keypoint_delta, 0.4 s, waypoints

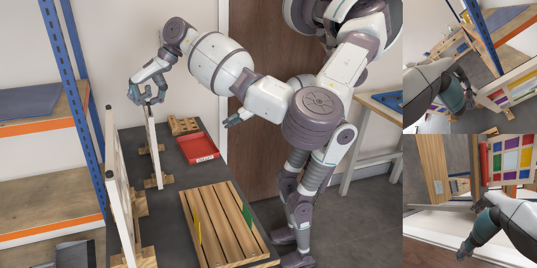R 160 794 1412, -45 69 57, -78 1 -62, 119, tips 21 -14 152, 30 130 154, 6 130 154. L -190 427 874, -2 100 -3, 96 3 27, 1, tips 24 -42 133, 27 -72 135, 9 -55 78. Base. Camera 774, -2 53 85, 100 4 0

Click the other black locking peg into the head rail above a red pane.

Rt500500500i500500500m500500500 L500503500496500499504500501t503488494i502512493m500500500 B500500500
